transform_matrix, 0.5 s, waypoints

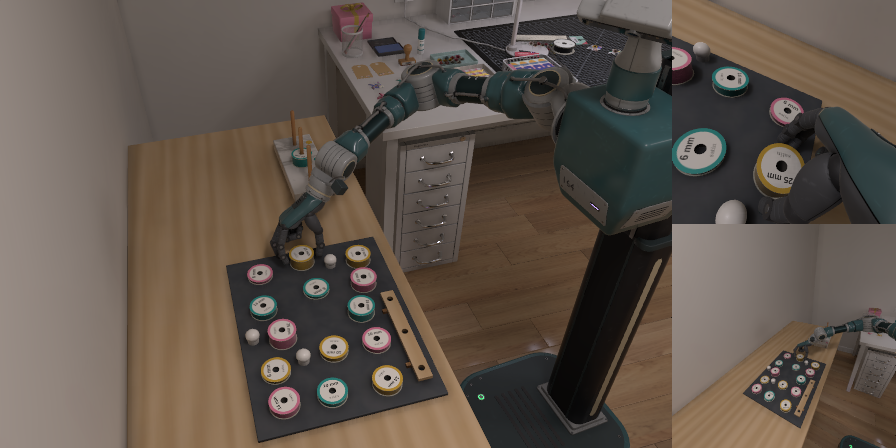R 583 -260 32, 3 33 -94, 100 -10 0, 62, tips 15 8 124, 24 85 125, 7 85 125, -10 40 66, -21 39 59. Base. Camera 825 700 948, -25 -72 -64, -94 34 -3
matrix: 0.092 0.995 0.031 0.583 0.940 -0.097 0.327 -0.260 0.328 -0.001 -0.945 0.032; gripper: 0.062; thumb: 0.015 0.008 0.124; index: 0.024 0.085 0.125; middle: 0.007 0.085 0.125; ring: -0.010 0.040 0.066; little: -0.021 0.039 0.059
base: 0.000 0.000 0.000

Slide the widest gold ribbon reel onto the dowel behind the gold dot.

matrix: 0.093 0.995 0.032 0.583 0.940 -0.098 0.327 -0.260 0.328 0.000 -0.945 0.032; gripper: 0.050; thumb: 0.015 0.015 0.124; index: 0.024 0.078 0.125; middle: 0.007 0.078 0.125
